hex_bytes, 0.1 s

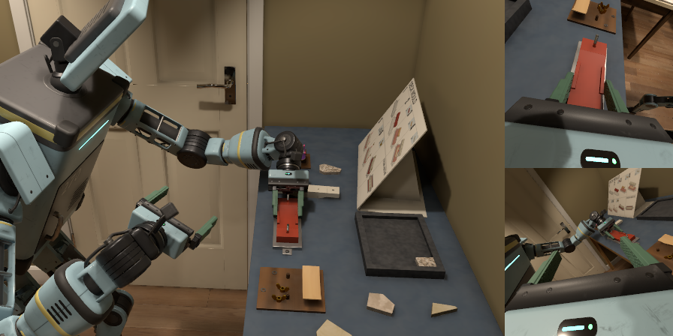R -131 574 889, 41 7 91, 85 34 -41, 110. L 97 780 1181, -5 56 -82, -100 0 6, 56. Base. Camera 1662, 0 48 88, 100 0 0

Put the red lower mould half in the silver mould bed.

8008008008008008000007FC8058078008008008C6800800800
